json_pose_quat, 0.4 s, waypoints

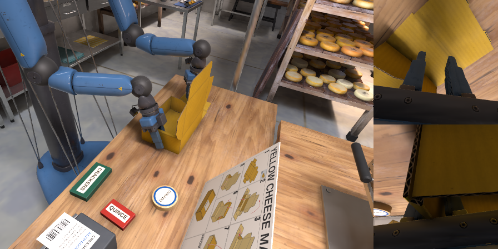R 529 -108 25, 45 -10 -88, 4 99 -10, 26. L 535 198 67, -2 0 -100, 81 59 -2, 34. Base. Camera 770 -690 643, -20 75 -63, 93 36 13
{"right": {"position": [0.529, -0.108, 0.025], "rotation": [0.234, 0.007, 0.971, -0.052], "gripper": 0.026}, "left": {"position": [0.535, 0.198, 0.067], "rotation": [0.010, -0.451, -0.892, 0.006], "gripper": 0.034}, "base": [0.000, 0.000, 0.000]}

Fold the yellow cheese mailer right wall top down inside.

{"right": {"position": [0.531, -0.109, 0.019], "rotation": [0.240, 0.010, 0.969, -0.056]}, "left": {"position": [0.539, 0.239, 0.053], "rotation": [0.006, -0.313, -0.950, 0.005], "gripper": 0.029}}
